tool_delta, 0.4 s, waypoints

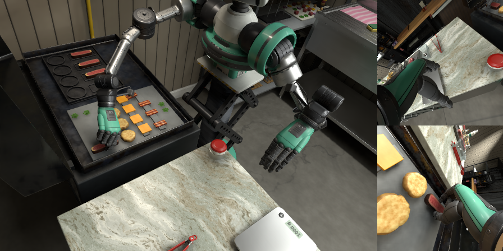R -192 819 650, -35 91 -24, 58 1 -81, 16, tips 15 26 125, 15 70 125, 7 44 74, -10 40 66, -22 39 60. L 362 654 533, 0 100 0, 76 0 65, 96, tips 15 12 123, 21 -106 124, 4 -106 125, -13 -107 122, -28 -104 102. Base. Camera 848, 10 72 69, 99 -14 0

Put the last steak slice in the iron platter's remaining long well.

R499499497500500500484t501505498i501495499m500500497r500500498l501500497 L500500500 B500500500
